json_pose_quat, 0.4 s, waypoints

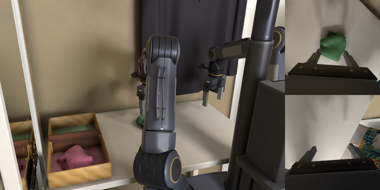R 475 -231 97, 1 0 -100, 42 -91 0, 110. L 501 78 79, 0 0 -100, 48 -88 0, 76. Base. Camera -502 424 580, 88 -28 -38, -30 -95 1
{"right": {"position": [0.475, -0.231, 0.097], "rotation": [0.002, -0.976, -0.217, -0.003], "gripper": 0.110}, "left": {"position": [0.501, 0.078, 0.079], "rotation": [0.002, -0.969, -0.247, 0.000], "gripper": 0.076}, "base": [0.000, 0.000, 0.000]}

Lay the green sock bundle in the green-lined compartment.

{"right": {"position": [0.476, -0.231, 0.097]}, "left": {"position": [0.497, 0.076, 0.036], "rotation": [-0.002, -0.969, -0.246, 0.000]}}
